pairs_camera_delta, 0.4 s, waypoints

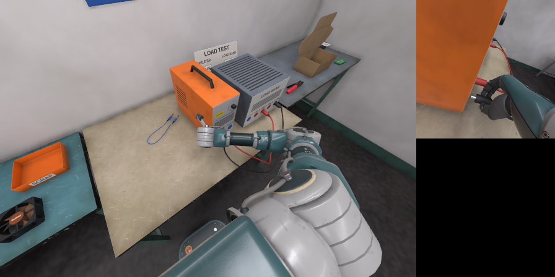R 59 13 736, -11 35 93, 90 -36 24, 16, tips 14 38 124, 24 68 125, 6 71 125, -10 43 56, -22 42 51. Base. Head -32 55. Camera 679, 0 -58 -82

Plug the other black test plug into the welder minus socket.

position x=+0 y=-1 z=+1 rotation rx=+0.7 ry=+2.2 rz=-0.8 grip=-15 thumb thumb_x=+5 thumb_y=+24 thumb_z=-10 index index_x=-2 index_y=-13 index_z=-4 middle middle_x=+0 middle_y=-12 middle_z=-5 ring ring_x=+0 ring_y=+0 ring_z=+0 little little_x=+0 little_y=+0 little_z=+0 | base forward=+0 left=+0 turn_left=+0.0
